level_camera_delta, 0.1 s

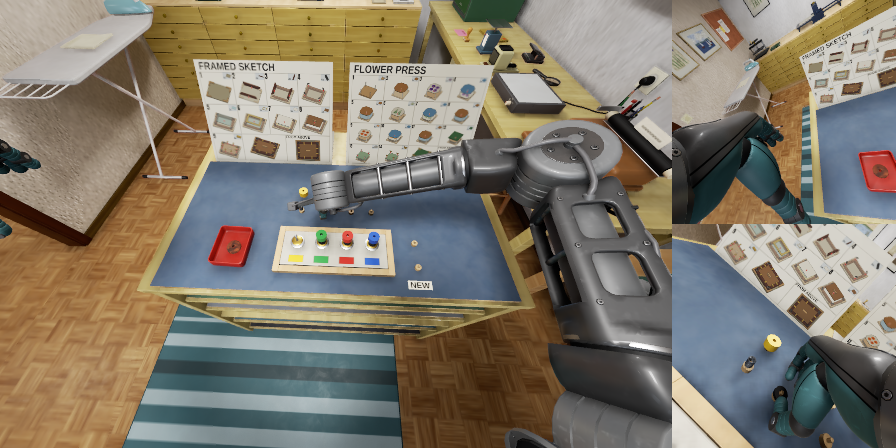R -43 543 397, 0 100 0, -16 0 99, 15, tips 18 26 107, 17 68 107, 6 44 74, -10 40 66. L -412 219 185, 0 100 0, 41 0 -91, 96, tips 15 12 123, 21 -106 124, 4 -106 125, -13 -107 122. Base. Head -24 58. Camera 1431, 0 85 53, 100 0 0

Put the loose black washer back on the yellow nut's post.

R500510500500500500501t500500500i500500500m500500500r500500500 L500500500 B500500500
